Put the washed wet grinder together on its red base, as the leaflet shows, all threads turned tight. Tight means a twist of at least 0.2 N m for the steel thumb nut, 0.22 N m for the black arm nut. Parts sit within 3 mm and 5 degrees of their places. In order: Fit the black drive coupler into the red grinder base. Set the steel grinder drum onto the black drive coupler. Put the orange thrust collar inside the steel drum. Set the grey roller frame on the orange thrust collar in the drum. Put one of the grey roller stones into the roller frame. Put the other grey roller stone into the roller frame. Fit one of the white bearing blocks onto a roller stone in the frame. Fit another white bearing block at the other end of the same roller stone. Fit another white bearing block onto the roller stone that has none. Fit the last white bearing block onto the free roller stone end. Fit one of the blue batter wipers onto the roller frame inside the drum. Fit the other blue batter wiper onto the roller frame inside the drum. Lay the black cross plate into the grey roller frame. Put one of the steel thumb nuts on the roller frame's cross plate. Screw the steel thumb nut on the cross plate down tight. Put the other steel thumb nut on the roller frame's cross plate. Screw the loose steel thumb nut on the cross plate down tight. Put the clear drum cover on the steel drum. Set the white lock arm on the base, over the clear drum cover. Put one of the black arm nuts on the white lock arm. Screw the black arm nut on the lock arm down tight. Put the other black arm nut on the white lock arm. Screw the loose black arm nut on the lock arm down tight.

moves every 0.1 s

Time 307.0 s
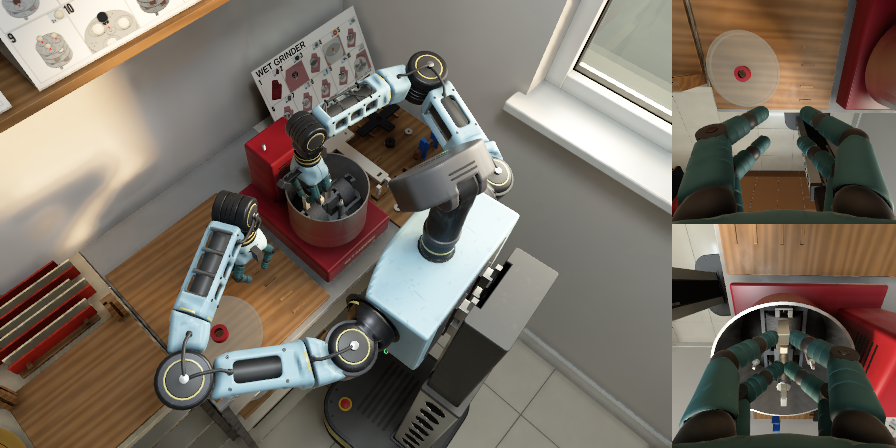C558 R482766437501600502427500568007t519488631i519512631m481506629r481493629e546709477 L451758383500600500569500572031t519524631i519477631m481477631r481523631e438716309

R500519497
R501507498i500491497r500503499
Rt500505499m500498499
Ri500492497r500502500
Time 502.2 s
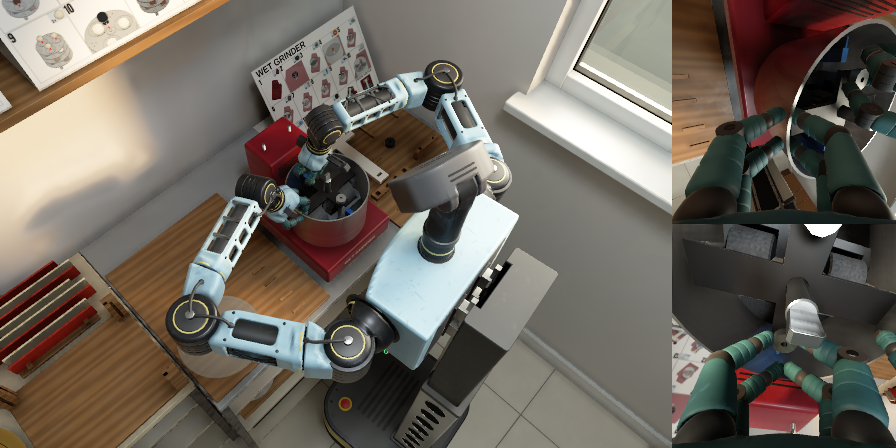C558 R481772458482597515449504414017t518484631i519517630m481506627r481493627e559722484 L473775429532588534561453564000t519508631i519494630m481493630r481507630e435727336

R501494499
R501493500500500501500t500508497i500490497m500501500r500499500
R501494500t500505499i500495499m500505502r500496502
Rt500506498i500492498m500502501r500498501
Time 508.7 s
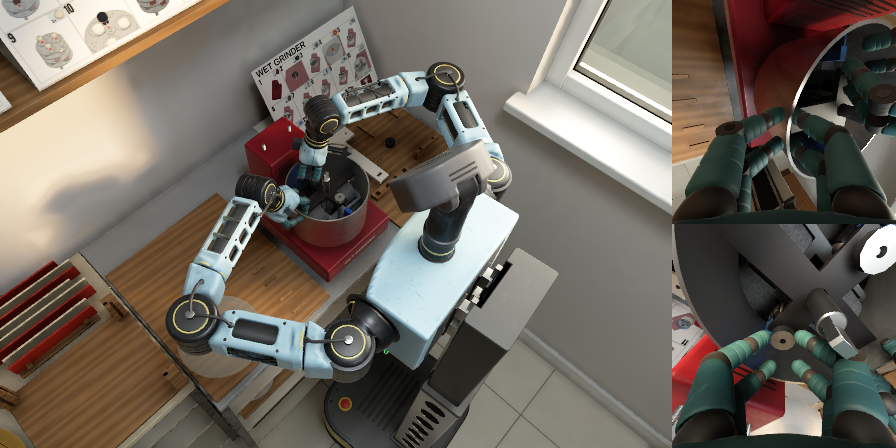C558 R479772457481598501494500400023t518479631i519518631m481516631r481484631e560724484 L473775429532588534561453564000t519508631i519494630m481493630r481507630e435726336

R502500503500532500500t500505499i500495498m500494498r500505498
R503500505500551500500t500512497i500488495m500487495r500513495e494493498
R504499506500562500500t500516495i500482492m500482492r500518492
R505499507501566500500t500515494i500478490m500482491r500518491
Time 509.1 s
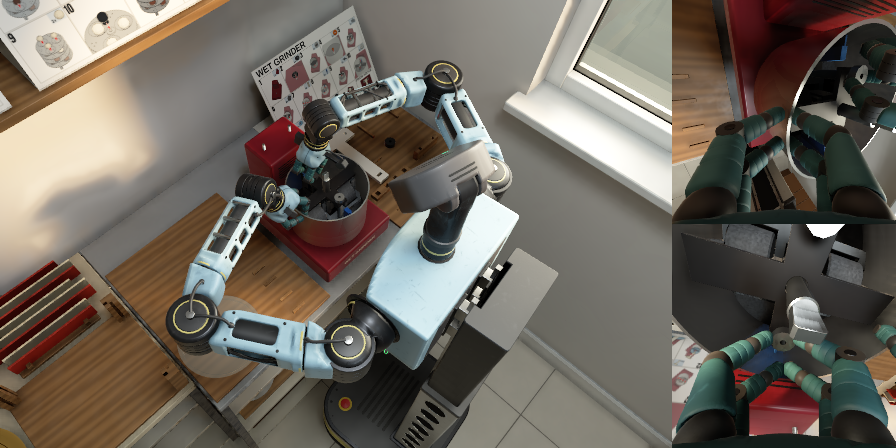C558 R480772459485598511441500419017t518483630i519516630m481506627r481494627e559722484 L473775429532589534561453564000t519508631i519494630m481493630r481507630e435727336

R507499506501568500500t500516494i500476489m500486492r500515492
R508499504501566500500t500512496i500481492m500489494r500511494
R507499503501557500500t500504499i500493498m500496498r500504498
R506499501500542500500t500498500i500501500m500501500r500499500
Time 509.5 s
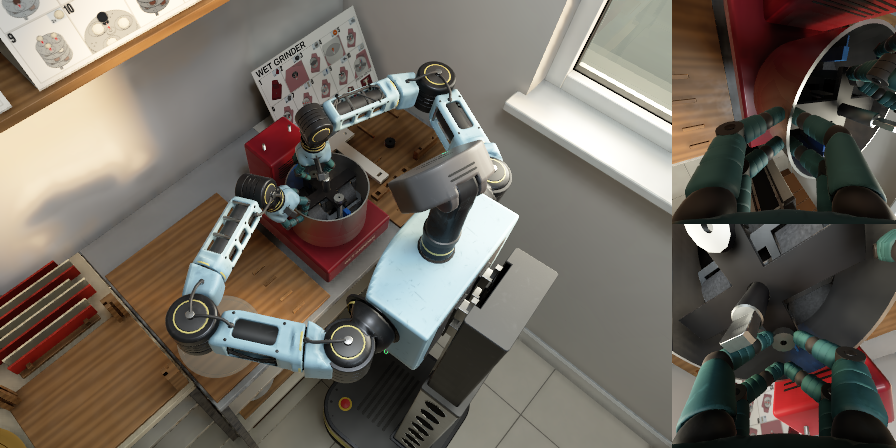C558 R482772461497598519402500480018t519482630i519517631m481506627r481494627e554722482 L473775429532588534561453564000t519508631i519494630m481493630r481507630e435727336

R503499501500518500500t500496500i500503500m500503500r500496500e495498498
R501499500500494501500t500495500i500504499m500505500r500495500
R498499498500468501500
R496499496500449500500t500499500i500502500
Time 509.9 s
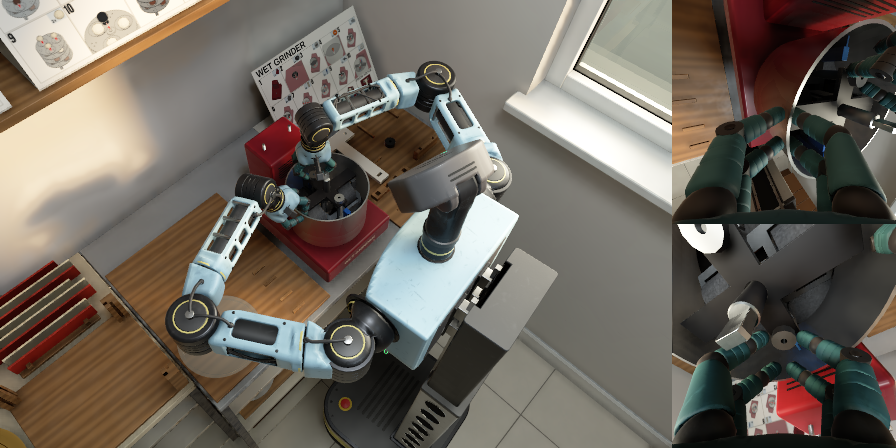C558 R482772460494598518405500470027t519477630i519521630m481510627r481489627e555722482 L473775429532588534561453564000t519508631i519494630m481493630r481507630e435726336

R494499495500438500500t500501500m500504501r500496501e512501504
R494500494500434500500m500508502r500492502
R495500492500433500500t500500501i500501501m500509503r500491503
R496499492500434501500t500503501i500496501m500501503r500499503
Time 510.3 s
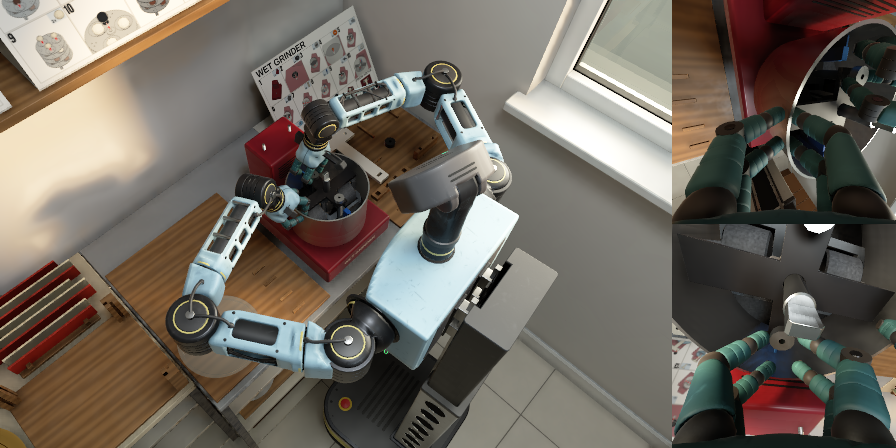C558 R479772458484598509453500412028t519478631i519522631m481518630r481482630e558723484 L473775429532588534561453564000t519508631i519494630m481493630r481507630e435727336

R498499492500444501500t500504500m500499502r500501502
R500499494500458501500t500499500i500495500m500497501r500503501 Lt500479488m499526484
R500499497501482500500t500502500i500498500m500499500r500501500
R501500499500505500500t500508497i500490496m500491496r500509496e497498499
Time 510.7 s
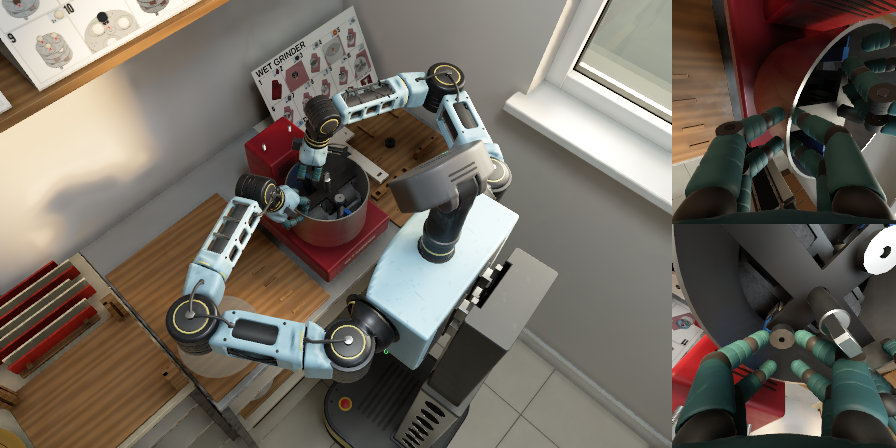C558 R479772457481598501494500400022t519479631i519518631m481515631r481484631e561725484 L473775429532589534561453564000t519508631i519494630m481493630r481507630e435727336

R502500503500532500500t500516494i500479490m500480490r500520490e497494499
R503499505500551500500t500521490i500469483m500472484r500528484
R505499506500563500500t500520491i500471484m500479488r500521488
R506499506501566500500t500520492i500470484
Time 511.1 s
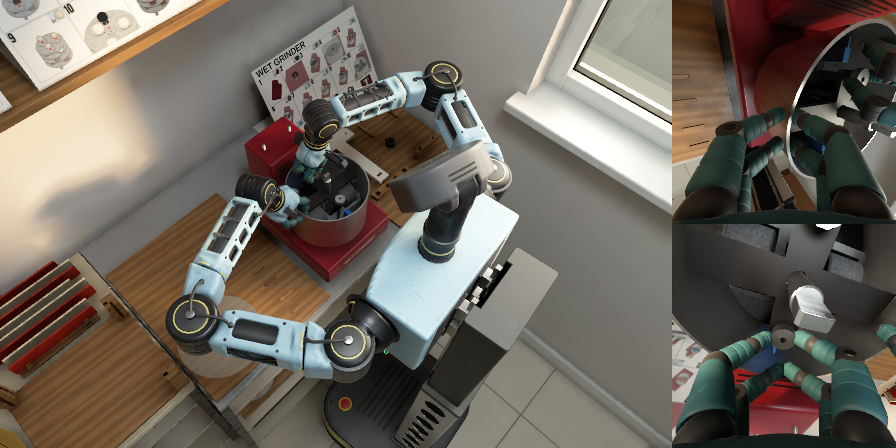C558 R480772459484598509449500414017t518482630i519516630m481505626r481495626e559723484 L473775429532589534561453564000t519508631i519494630m481493630r481507630e435727336

R507499505500567500500e486494495
R508499504501566500500t500515495i500476489m500486493r500514493
R508499502500557500500t500505498i500492497m500495498r500505498
R507499501501544500500t500499500i500501500m500501500r500499500
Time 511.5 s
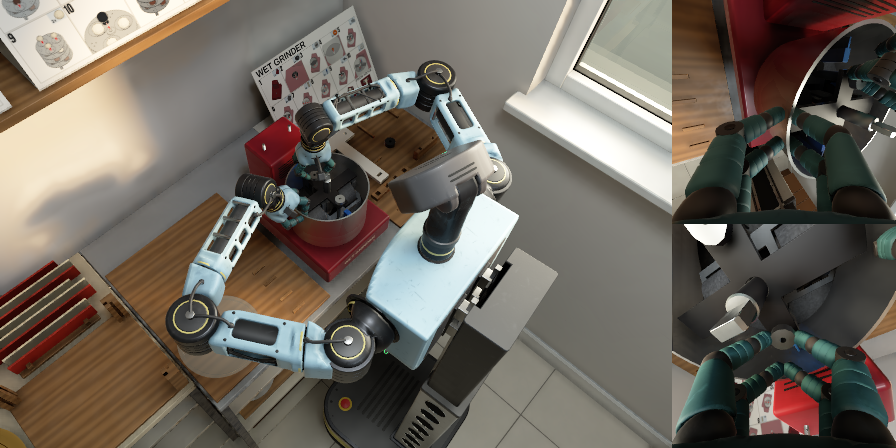C558 R482772461496598518402500480019t518481630i519517631m481506627r481494627e555721482 L473775429532588534561453564000t519508631i519494630m481493630r481507630e435727336

R505499500500526500500t500497500i500503500m500503500r500497500
Rt500497500i500504500m500503500r500497500
hold
R501500499m500505501r500495501
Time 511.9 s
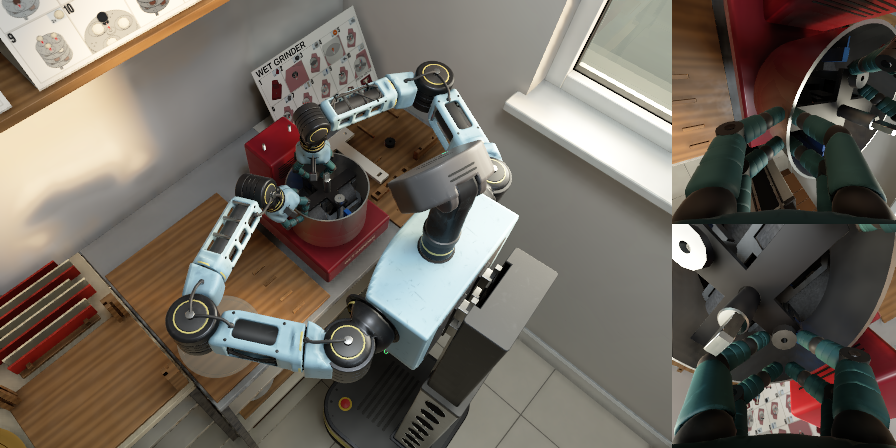C558 R483772461500598519400500496026t518478630i519521631m481509627r481491627e553721482 L473775429532588534561453564000t519508631i519494630m481493630r481507630e435727336

Rm500510502r500491502
Ri500501500r500491502
R501499500500497500500m500508502r500492502
R501498500500491500500t500499501i500501500m500506502r500494502
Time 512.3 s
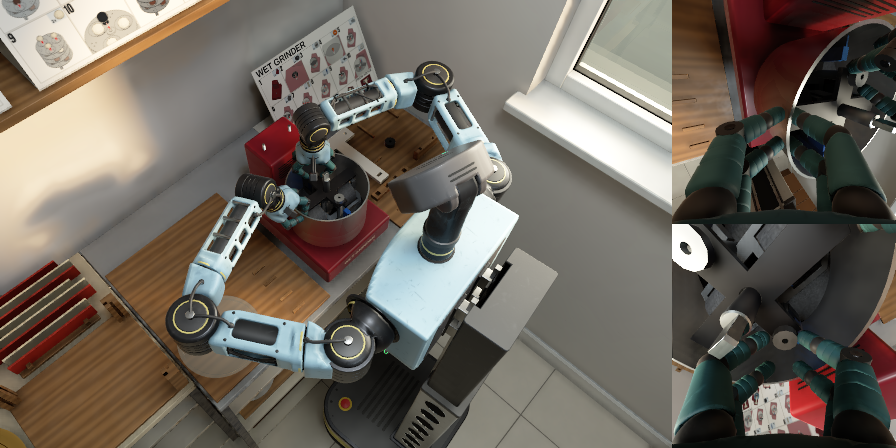C558 R483772461499598519400500494027t518478630i519522631m481518629r481481629e553721482 L473775429532588534561453564000t519508631i519494630m481493630r481507630e435727336

R499498500500478501500m500505502
R497498498500460501500r500497501
R495499497500446500500e511502504
R494499495501438500500e512500504
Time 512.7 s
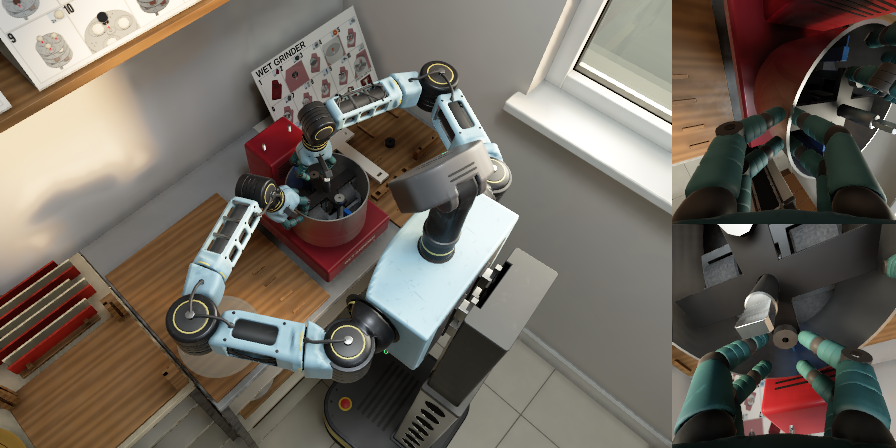C558 R481772461491598516414500449029t518477631i519522631m481522631r481478631e556722483 L473775429532588534561453564000t519508631i519494630m481493630r481507630e435727336

R494499494501436500500 L501498498
R495499492500436501500
R497499492500442500500t500505500i500496500m500495500r500504500
R499499493500452500500
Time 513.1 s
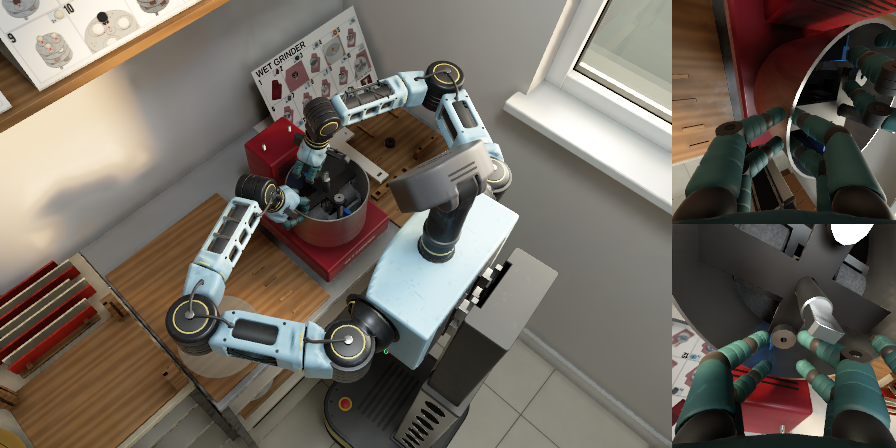C558 R479772458482598506469500405025t518479631i519521631m481520631r481479631e560723484 L473775429532588534561453564000t519508631i519494630m481493630r481507630e435727336

R500500495500471500500t500505500i500496500m500495500
R501499498500493501500t501500500i500496501m500495500r500504501
R502499501500518500500i500501500r500504500
R503499504500540500500t500505498i500495498m500495498r500504498e494495498
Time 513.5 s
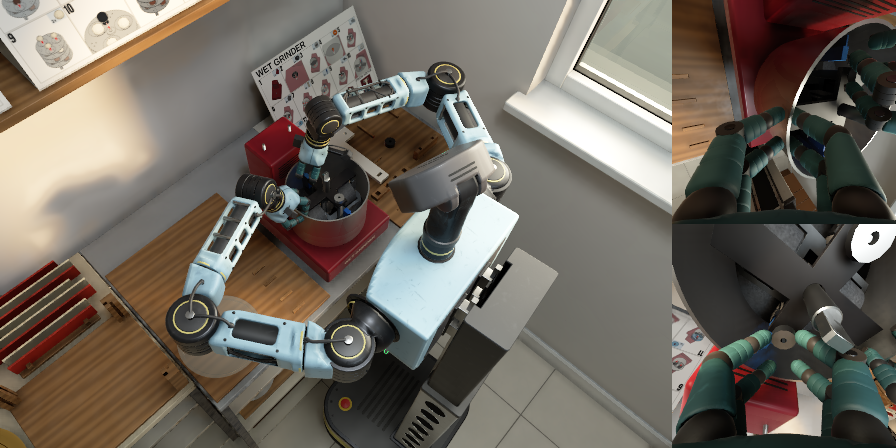C558 R480772458482598505474500404022t519480631i519519631m481515631r481484631e561724484 L473775429532588534561453564000t519508631i519494630m481493630r481507630e435727336

R504500505500555500500t500514495i500483493m500484493r500515493e491492497
R505499506500562500500t500520492i500472487m500475487r500524488
R506499505500565500500t500519492i500470485m500477487r500523488
R507499504501565500500m500484490r500516491
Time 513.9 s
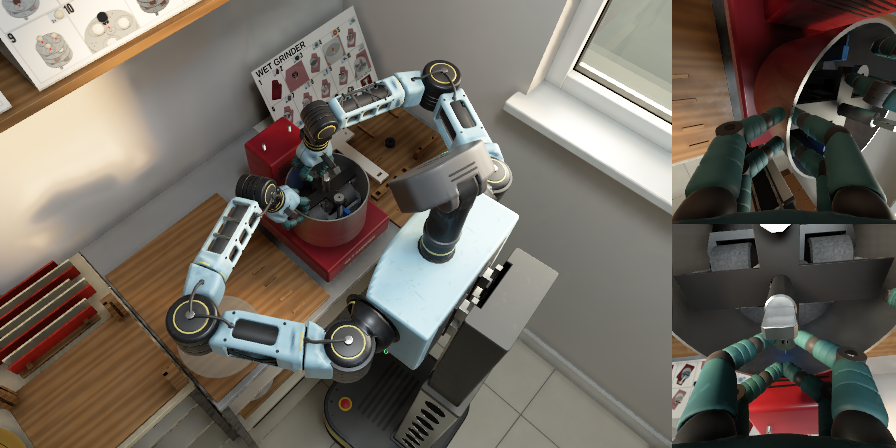C558 R481772460490598515417500445016t519485630i519517631m481504627r481494627e558722483 L473775429532588534561453564000t519508631i519494630m481493630r481507630e435727336

R507499503501559500500t500509497i500484494m500492496r500508496
R506499502501548500500t500499500i500501500m500501500r500499500
R504499502500529500500t500497500i500503500m500502500r500497500
R502499501500507500500t500496500i500504500m500504500r500496500
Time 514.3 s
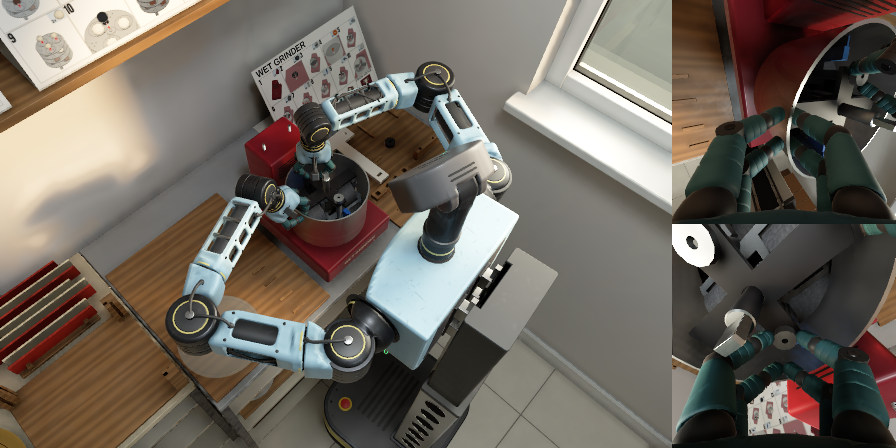C558 R483772461499598519400500492022t519482630i519521631m481507627r481491627e554722482 L473775429532588534561453564000t519508631i519494630m481493630r481507630e435727336

R499499500500482500500t500496500i500503500m500504500r500496500e503499501
R496499498500460500500
R495499496500445500500t500499500m500504501r500496501
R494499494500438501500t500499500i500500499m500509502r500493502e512503504
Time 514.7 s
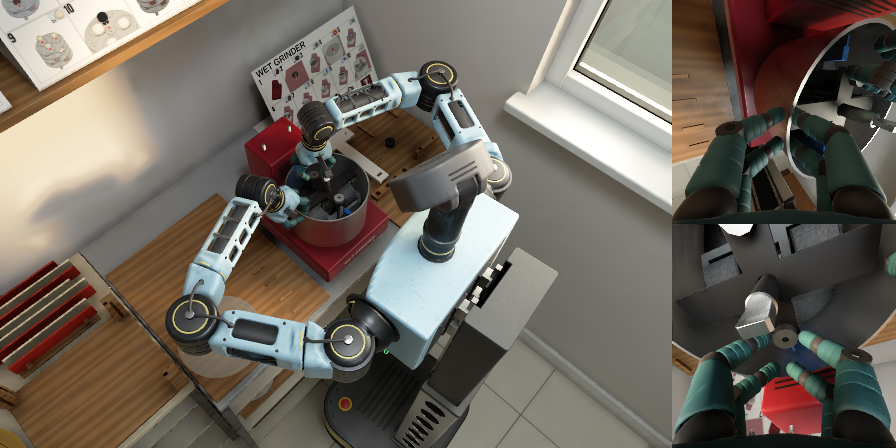C558 R482772461492598517410500457027t519479630i519523631m481510627r481488627e556722483 L473775429532588534561453564000t519508631i519494630m481493630r481507630e435726336

R495499493500436501500i500499500m500510503r500492503e513502504
R496500492500436501500t499498501i500499500m500509503r500492503e511501503
R497499492501442500500t499503500i500496500m500500502r500500502e509504503 Li499525484m499526483r499470478
R498499493501452500500t500504500i500496500m500498501e506503502
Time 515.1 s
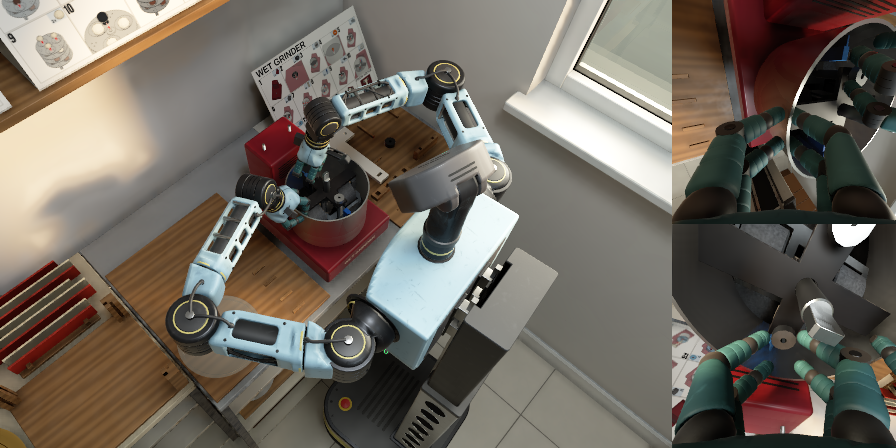C558 R480772458482598506469500405025t518480631i519521631m481518631r481481630e560723484 L473775429532589534561453564000t519508631i519494630m481493630r481507630e435727336

R499499495500471500500t500504500i500496500m500497501r500503501e502505501
R500500498500493500500t500499500i500496500m500497500r500504500e499503500 Li499526484m499526484r499470478
R502500501500518500500t500503500i500495499m500495499r500504499
R503499504500540500500t500511496i500484494m500484493r500515494
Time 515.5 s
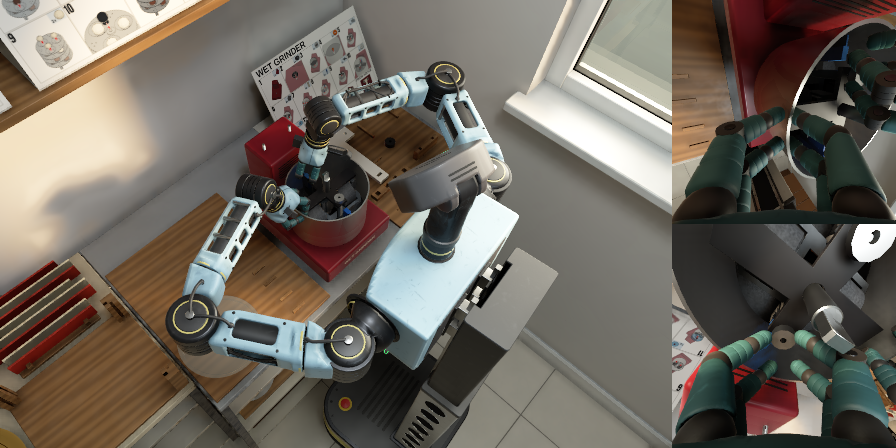C558 R479772458482598505474500404020t519481631i519518631m481514630r481486630e560723484 L473775429532588534561453564000t519508631i519494630m481493630r481507630e435727336

R504499505500555500500t500519492i500474487m500475487r500525487e491493497
R505499505500562500500t500520491i500471485m500476486r500524486
R507499505501565500500t500520492i500470485m500482490r500518490
R508499504501565500500t500519493i500471486m500483491r500517491
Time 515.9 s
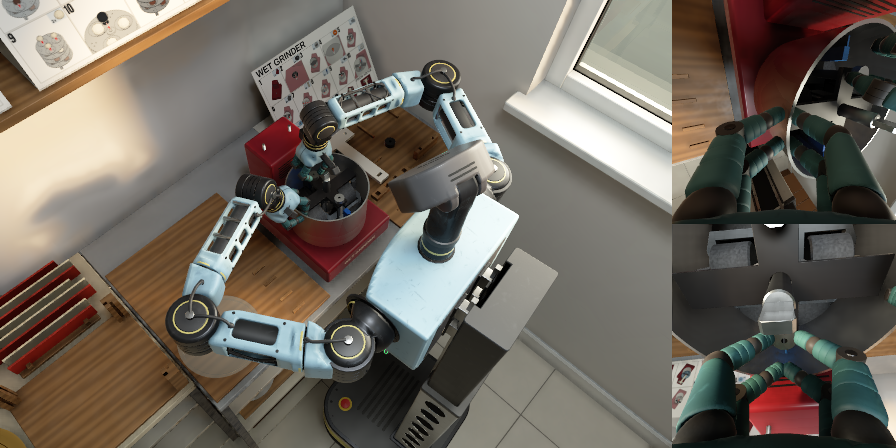C558 R481772460490598516417500445017t519484630i519517631m481505627r481494627e557722483 L473775429532588534561453564000t519508631i519494630m481493630r481507630e435727336

R508499503501559500500t500509497i500485494m500491496r500509496 Li499525484m499526484r499470478
R507499501500548500500t500499500i500499500m500500499r500500499 Li499525484m499526484r499470478
R505499500500529501500t500497500i500502500m500502500r500498500 Li499525484m499526484r499470478
R502499499500506501500t500496500i500503500m500504500r500496500 Li499525485m499526484r499470478
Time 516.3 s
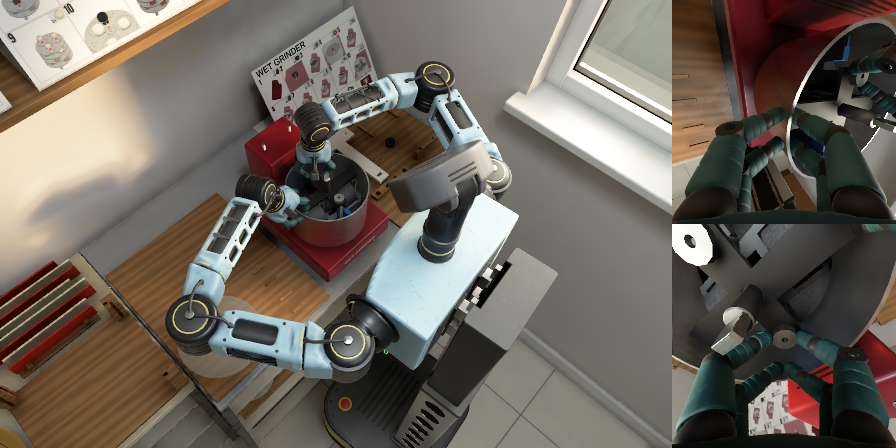C558 R483772461499598519400500493023t519481630i519520631m481507627r481492627e554722482 L473775429532588534561453564000t519508631i519494630m481493630r481507630e435727336

R499499498500482500500t500496500i500503499e503498501
R496499498500460500500t500499500
R494499496500445500500m500503500r500497500
R494500495500438500500t500500501m500509502r500492502
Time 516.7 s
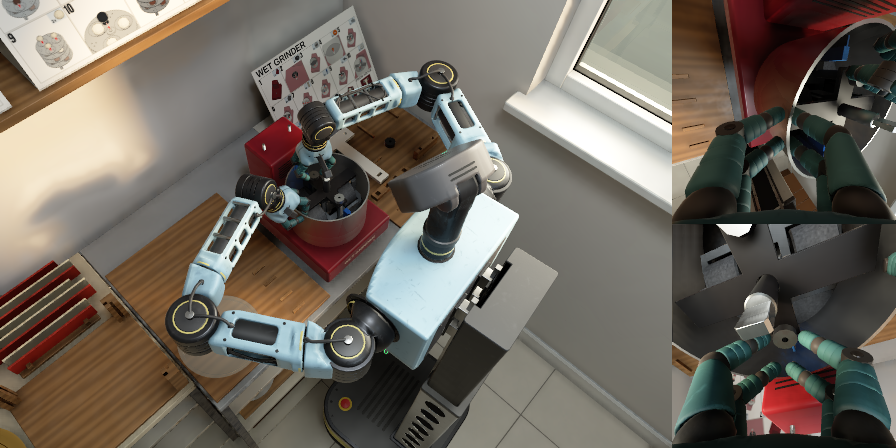C558 R482772461492598517409500458027t519479630i519522630m481510627r481489627e556722483 L473775429532588534561453564000t519508631i519494630m481493630r481507630e435726336

R495500493500436500500t500499501m500511503r500490503e512504504
R496499492500435500500i500500501m500510503r500491503e510503503
R497499492500441501500t500505500i500497501m500500502r500500502e508501502
R498499493500452501500m500498501r500502501e507502502
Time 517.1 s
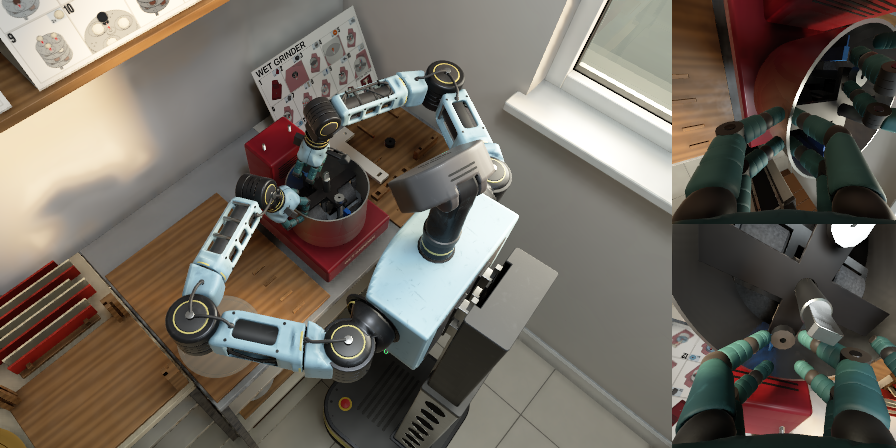C558 R480772458482598505469500405024t519481631i519521631m481518630r481481631e560723484 L473775429532588534561453564000t519508631i519494630m481493630r481507630e435727336

R499499496500471501500t500505500i500495500m500497501r500504501e503503501 Li499526484m499526484r499470478
R500499498500494500500t500499500i500495500m500497501r500503501 Li499526484m499526484r499470478
R501499501500518500500t500502500i500498500m500499500r500501500 Li499526484m499526484r499470478
R502500504501541500500t500509497i500488496m500489496r500511496 Li499526484m499526484r499470478
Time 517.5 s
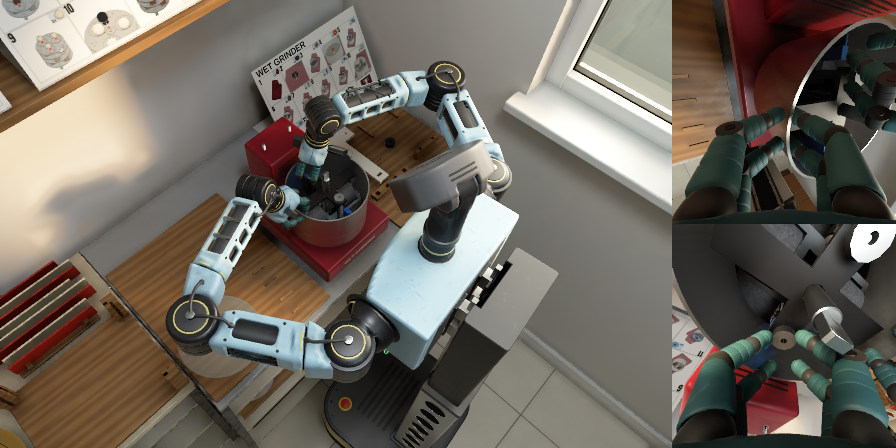C558 R480772458482598505473500404021t519482632i519519632m481515631r481485631e561723484 L473775429532588534561453564000t519508631i519494630m481493630r481507630e435727336

R504500505501555500500t500517493i500479490m500480490r500520490 Li499525484m499526484r499470478
R505499505501562500500t500517493i500476489m500480490r500521490e488493496 Li499525485m499526485r499470478
R506499505500564500500t500513494i500479491m500490495r500511494 Li499526485m499526485r499470478
R507499504500565500500t500511495i500481492m500493497r500507496 Li499526484m499526484r499470478
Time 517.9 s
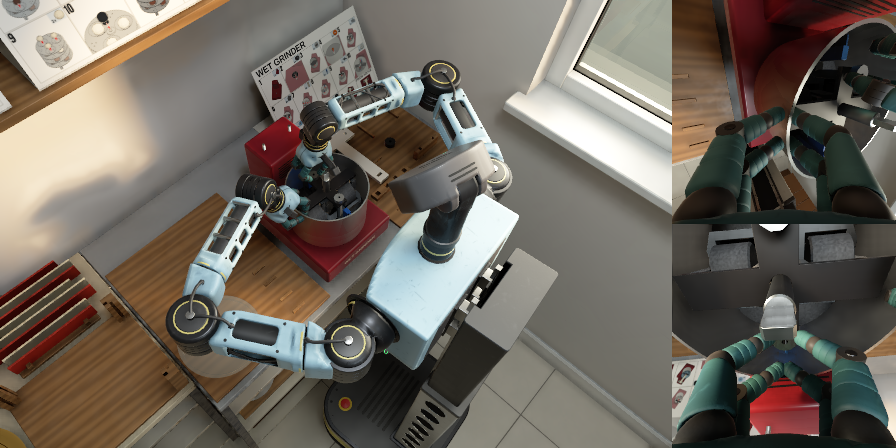C558 R481772460490598515417500445017t519484630i519518631m481506627r481494627e557722483 L473775429532588534561453564000t519508631i519494630m481493630r481507630e435727336

R508499504500559500500t500506498i500490496m500497498r500503498 Li499526484m499526484r499470478
R507498502501549500500t500500501i500499500m500499500r500501500
R505498501501529500500t500498500i500502500m500502500r500498500 Li499526484m499526484r499470478
R502499500501507500500t500496500i500503500m500504500r500496500 Li499526484m499526484r499470478
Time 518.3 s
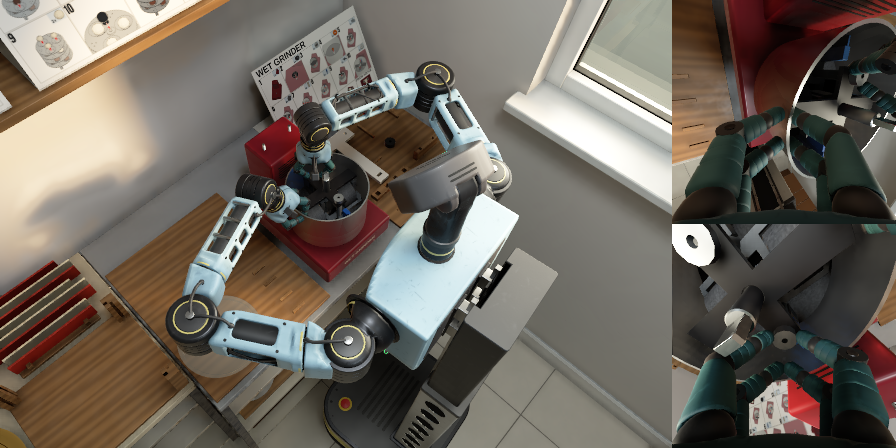C558 R483772461499598519400500493022t519482631i519521631m481508627r481492628e554722482 L473775429532588534561453564000t519508631i519494630m481493630r481507630e435727336

R499500499500482500500t500494499i500505499m500509501r500491501 Li499526484m499526484r499470478
R496500498500460500500t500495500i500505499m500511502r500489502e508500503 Li499526484m499526484r499470478
R494499496500445500500i500504500m500511503r500489503e511500504 Li499526484m499526484r499470478
R494499495500438501500i500499500e512502504 Li499526484m499526484r499470478
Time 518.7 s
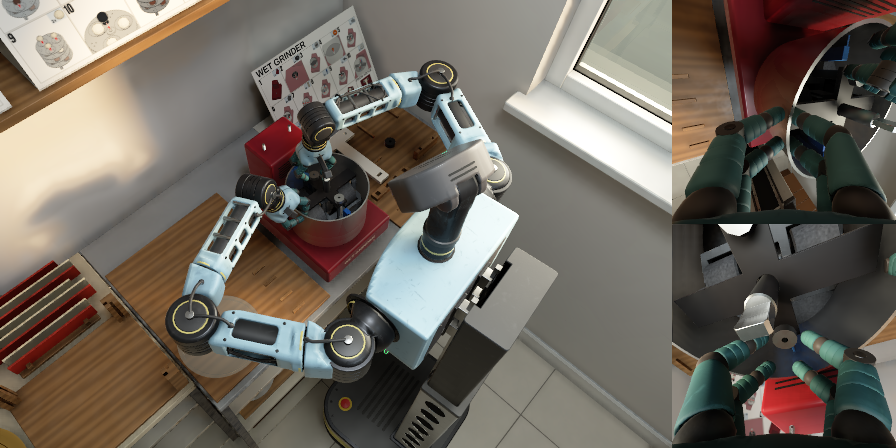C558 R481772461491598516414500449032t519477631i519525631m481519630r481481630e556722483 L473775429532588534561453564000t519508631i519494630m481493630r481507630e435726336

R495499493500436500500t500500501m500505502r500495502e512503504 Li499526484m499526484r499470478
R496499492500436500500r500497501e512505504 Li499526484m499526484r499470478
R497499492500441500500t500505500i500491500m500497500r500504500e507503502 Li499526484m499526484r499470478
R498499493500452501500t500506500i500496500m500496500 Li499526484m499526484r499470478
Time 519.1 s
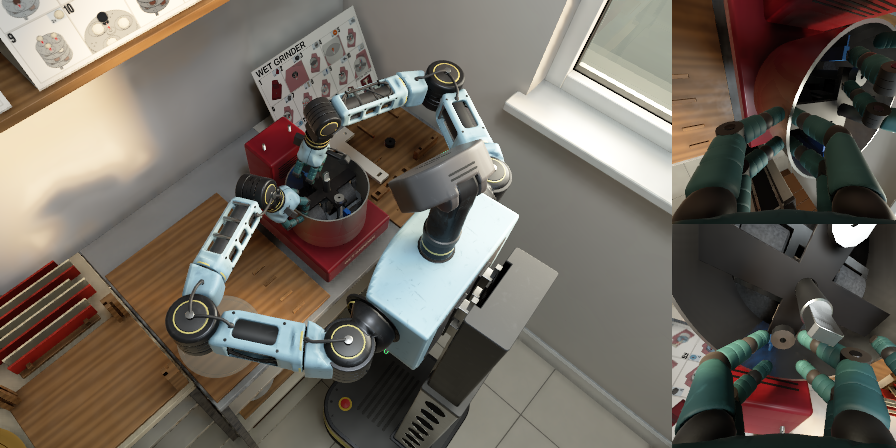C558 R480772458482598506469500405024t519479631i519520631m481520631r481480631e560723484 L473775429532588534561453564000t519508631i519494630m481493630r481507630e435726336

R499500495500471501500t500506500i500496500m500496500r500505500 Li499526484m499526484r499470478
R501499498500494500500t500499500i500495500m500496500r500504500 Li499526484m499526484r499470478
R502499501500518500500t500504499i500495499m500496499r500504499 Li499526484m499526484r499470478
R503499504500540500500t500513495i500484494m500485494r500515494 Li499526484m499526484r499470478
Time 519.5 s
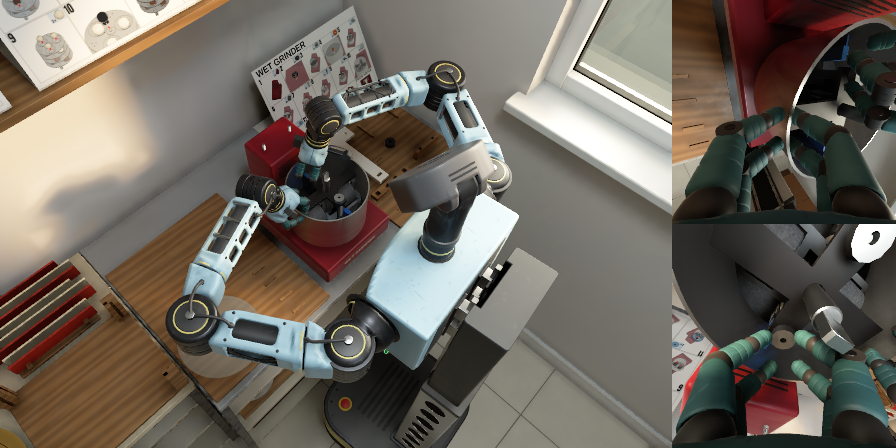C558 R480772458482598505473500404020t519481631i519518631m481515630r481486630e561723484 L473775429532588534561453564000t519508631i519494630m481493630r481507630e435727336

R504500505500555500500t500521491i500474487m500476488r500524488 Li499526484m499526484r499470478
R505500506500562500500t500521490i500471485m500477487r500523487 Li499526484m499526484r499470478
R506499505500564500500t500519492m500485492r500515492e485495495 Li499526484m499526484r499470478
R508499504501565500500t500518493i500473487m500487493r500513493e486493495 Li499526484m499526484r499470478
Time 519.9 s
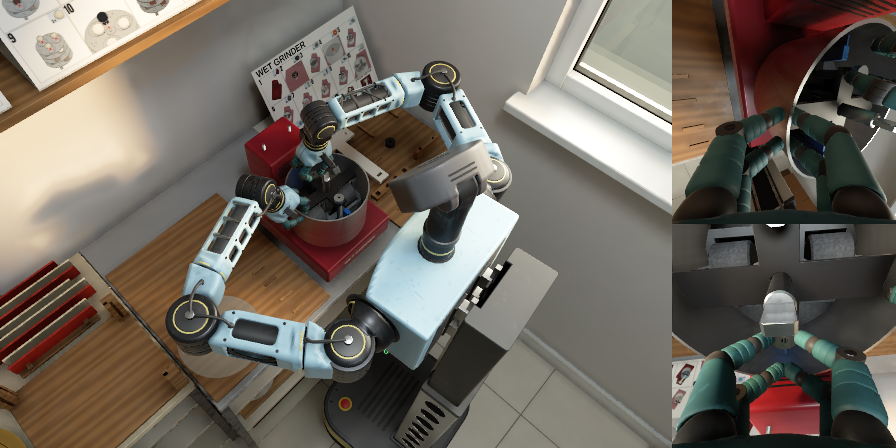C558 R481772460489598515417500445017t519484630i519517631m481506626r481495626e558722483 L473775429532588534561453564000t519508631i519494630m481493630r481507630e435727336

R508499502501559500500t500509497i500486495m500493497r500507497 Li499526484m499526484r499470478
R507499501501548500500t500499500i500499500m500500499r500500499 Li499526484m499526484r499470478
R505499500500533500500t500498500i500502500m500502500r500498500 Li499526484m499526484r499470478
R504499500500518500500t500496500i500503500m500504500r500496500 Li499526484m499526484r499470478
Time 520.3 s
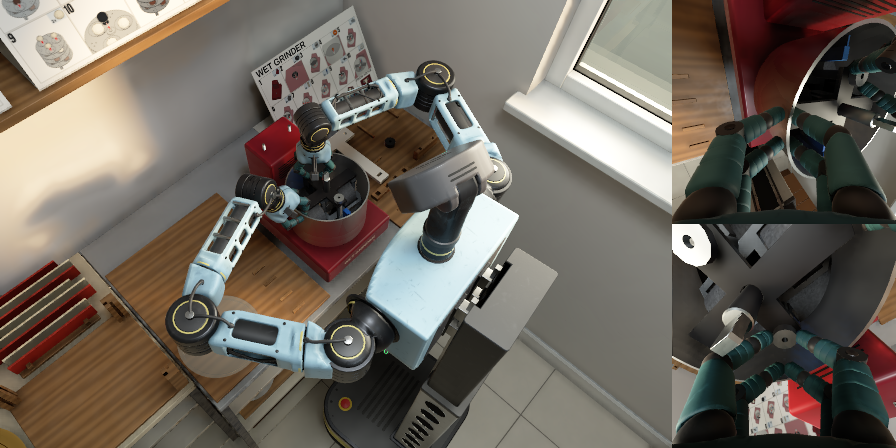C558 R483772461499598519400500495022t519481631i519520632m481508627r481493627e554721482 L473775429532588534561453564000t519508631i519494630m481493630r481507630e435727336

Rt500496500i500504499m500504500r500496500 Lt501479488i499526484m499526484r499470478
Li499526484m499526484r499470478
Rt500499500 Li499526484m499526484r499470478
Ri500499500m500505502r500494502 Li499526484m499526484r499470478
R500499498500499500500i500499500m500508503r500491503 Li499526484m499526484r499470478
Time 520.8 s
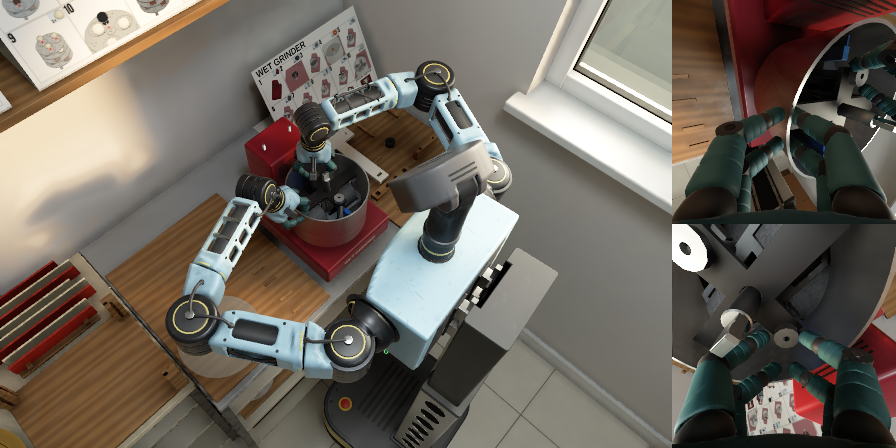C558 R484772461500598519400500499029t519478631i519523631m481511627r481490627e554721482 L473775429532588534561453564000t519508631i519494630m481493630r481507630e435727336

R499499499500493500500t500499500m500509503r500491503 Li499526484m499526484r499470478
R498500499500484500500r500493502 Lt500479488i499526484m499526484r499470478
R497500499500466500500m500505502r500495502 Li499526484m499526484r499470478
R495500497500451500500e509500503 Li499526484m499526484r499470478
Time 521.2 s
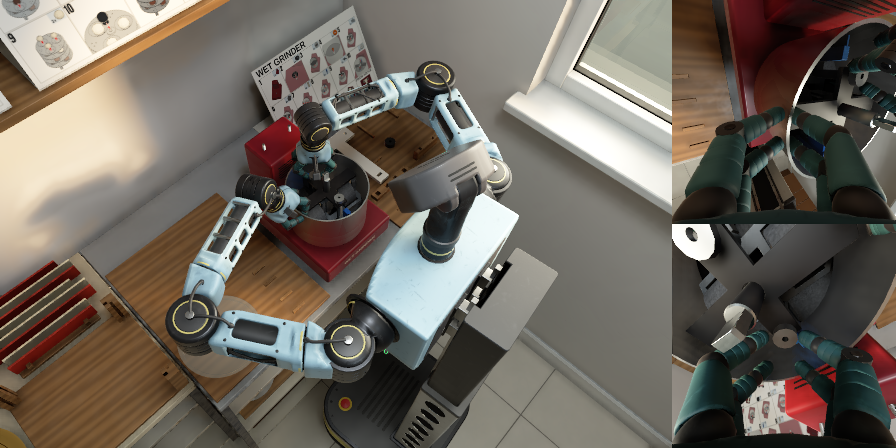C558 R483772461497598519402500482029t519477631i519522631m481520630r481480630e554722482 L473775429532588534561453564000t519508631i519494630m481493630r481507630e435727336

R494499496500440500500r500498501 Li499526484m499526484r499470478
R494499495500437501500 L501498498i499526484m499526484r499470478
R495499493500436501500m500501500r500499500 Li499526484m499526484r499470478
R496499492500438501500t500504500i500496500m500495500r500505500 Li499526484m499526484r499470478
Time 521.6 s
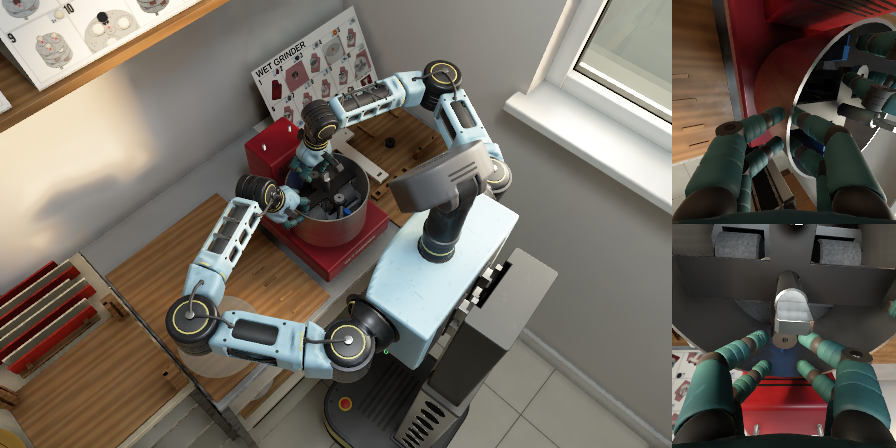C558 R480772460486598513431500428029t519477631i519522631m481522631r481478631e559722484 L473775429532588534561453564000t519508631i519494630m481493630r481507630e435727336

R498499492500447500500 Li499526484m499526484r499470478
R500499494500460500500t500504500i500496500m500495500r500505500e504501501 Li499526484m499526484r499470478
R500499497500482500500t500504500i500499500m500495500r500505500 Li499526484m499526485r499470478
R501499500500505500500t500503499i500494498m500494498r500506498 Li499526484m499526485r499470478
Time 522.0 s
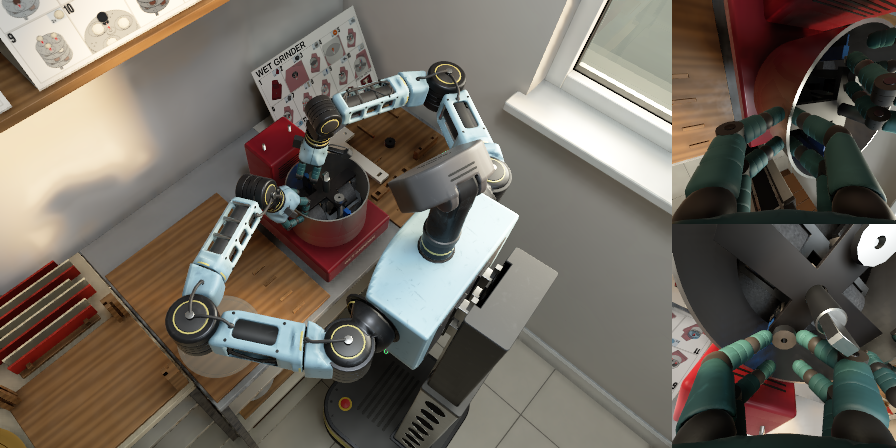C558 R479772458481598503485500401022t519481631i519520631m481517631r481483631e561723484 L473775429532588534561453564000t519508631i519494630m481493630r481507630e435727336

R502499502500530500500t500510496i500482493m500484493r500516493 Li499526484m499526484r499470478
R503499504501549500500t500513494i500477490m500480490r500520490 Li499526484m499526484r499469478
R505499505501560500500t500514494i500475489m500482491r500518490 Li499526484m499526485r499470478
R506499505501564500500t500515494i500473487m500485492r500515492e487495496 Li499526484m499526485r499470478
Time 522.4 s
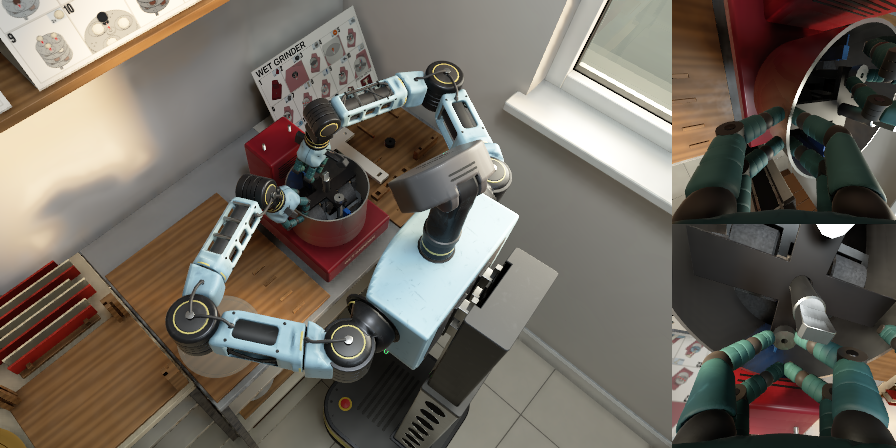C558 R480772459485598511442500418018t519484630i519518630m481506627r481494627e559723484 L473775429532588534561453564000t519508631i519494630m481493630r481507630e435727336

R507499505500565500500t499517493i500471485m500483490r500517490e488494496 Li499526484m499526485r499470478
R508499504500563500500t500513495i500477490m500487493r500513493e486495495 Li499526484m499526485r499469478
R507498503500553500500t500504499i500492498m500496498r500504498e489497496 Li499526484m499526484r499469478
R506498501501540500500t500499500i500501500m500501500r500499500 Li499526484m499526485r499469478
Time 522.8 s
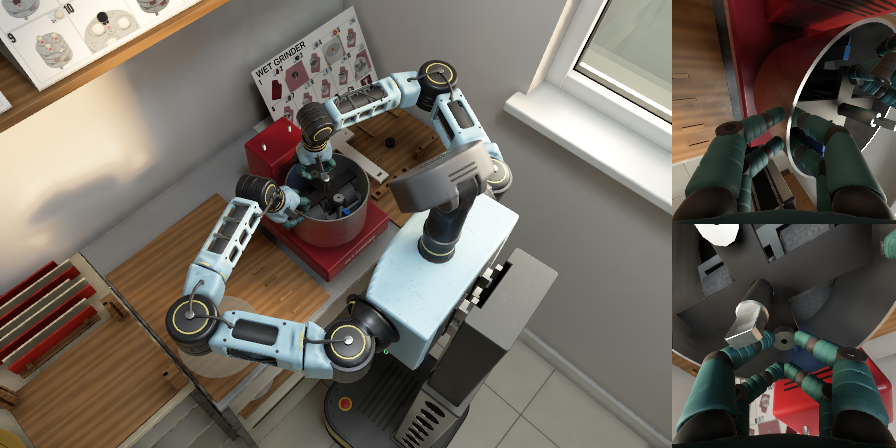C558 R482773461495598518404500471017t519484630i519518630m481505627r481495627e555721482 L473775429532588534561453564000t519508631i519494630m481493630r481507630e435727336

R503499500501517500500t500497500i500503500m500503500r500497500 Li499526484m499526485r499469478
R500499499500495500500t500496500i500503499m500504500r500496500 Li499526484m499526485r499469478
R497500499500470500500 Li499526484m499526485r499469478
R495500497500452500500 Li499526484m499526485r499469478
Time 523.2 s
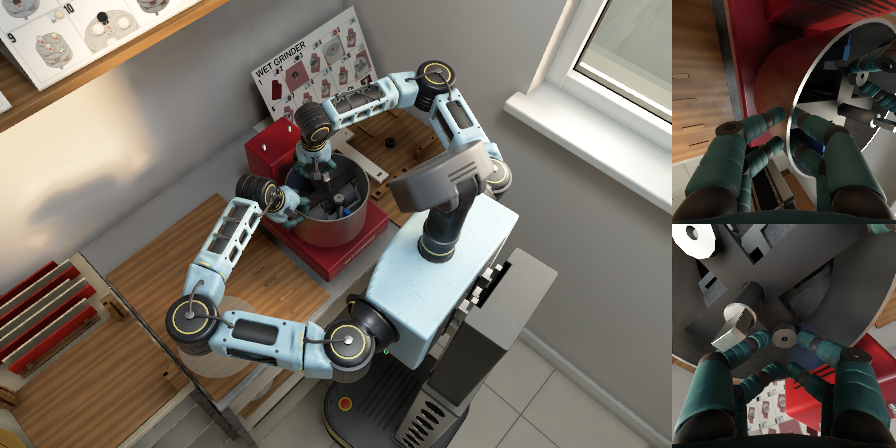C558 R483772461498598519401500487025t519480630i519521631m481509627r481491627e555721482 L473775429532588534561453564000t519508631i519494630m481493630r481507630e435727336

R494500495500440500500t500502500i500501500e511503504 Li499526484m499526485r499469478
R495499494500436500500t500501500i500500501m500507502r500493502e512503504 Li499526484m499526485r499470478
R495499493500435500500t500499501m500509503r500491503e513501504 Li499526484m499526484r499469478
R496499492500438501500t500502501i500497501m500503504r500497504 Li499526484m499526484r499469478
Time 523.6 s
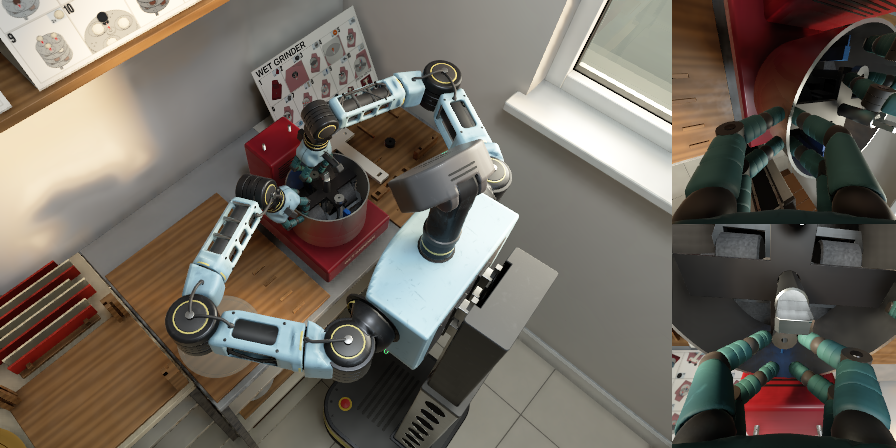C558 R480773460486598511438500421026t519480630i519522631m481515628r481485628e559722484 L473775429532588534561453564000t519508631i519494630m481493630r481507630e435726336

R497499493500447501500i500495500m500501503r500499503 Li499526484m499526485r499469478
R499499494500460501500t500504500i500495500m500498501r500502501 Li499526484m499526485r499469478
R500499497500483500500t499500500i500495500 Li499526484m499526485r499469478
R501499499500505500500t500507498i500489496m500490496r500510496 Li499526484m499526485r499470478
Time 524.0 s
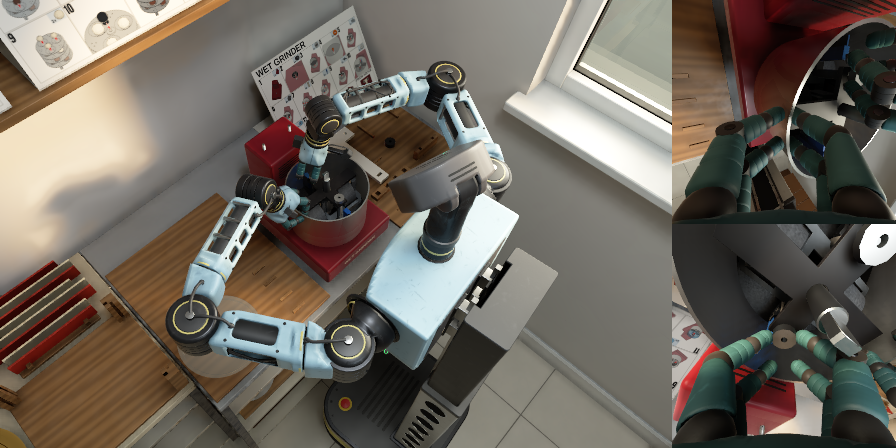C558 R479772458481598503485500401021t519481631i519519632m481515631r481485631e561723484 L473775429532588534561453564000t519508631i519494630m481493630r481507630e435727336

R503499502500530500500t500514494i500478490m500479490r500521490 Li499526484m499526485r499470478
R504499504500548500500t500520491i500471485m500474486r500526486 Li499526484m499526485r499469478
R505499506500560500500t500518492i500473486m500483490r500518490e490495497 Li499526484m499526485r499469478
R506499505500564500500t500517493i500473487m500484492r500516492e488492496 Li499526484m499526485r499469478
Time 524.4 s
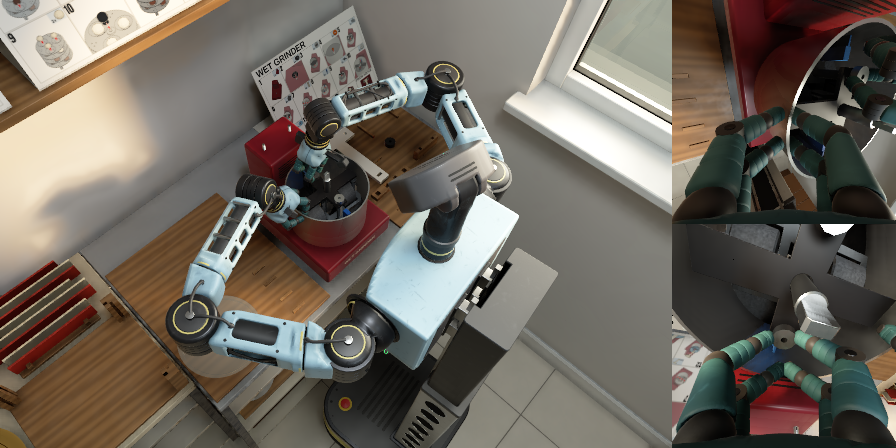C558 R480772460484598510442499418017t519483630i519517631m481505627r481495627e559723484 L473775429532589534561453564000t519508631i519494630m481493630r481507630e435727336

R507499504501565500500i500474487m500485492r500515492 Li499526484m499526485r499469478
R508499503501563500500t500512496i500480492m500489495r500511495 Li499526484m499526485r499469478
R508499502500554500500t500504499i500493498m500496498r500504498 Li499526484m499526485r499469478
R506499501500540500500t500499500i500501500m500501500r500499500 Li499526484m499526485r499469478
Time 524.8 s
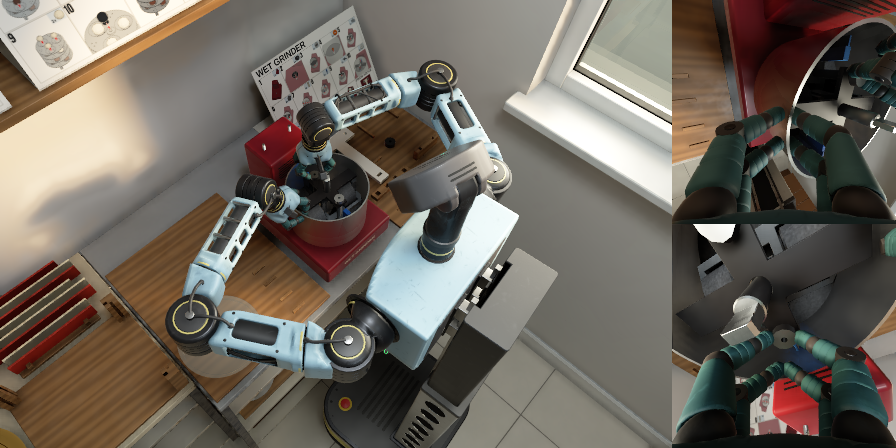C558 R483773461496598518402500478019t519483630i519518631m481506628r481494628e555721482 L473775429532588534561453564000t519508631i519494630m481493630r481507630e435727336

R503499500500517500500t500497500i500503500m500503500r500497500 Li499526484m499526485r499469478
R500499499500494500500t500495500i500504500m500504500r500496500 Li499526484m499526485r499469478
R497499497500469500500 Li499526484m499526485r499469478
R495499496500451500500t500499500m500504500r500496500e509499503
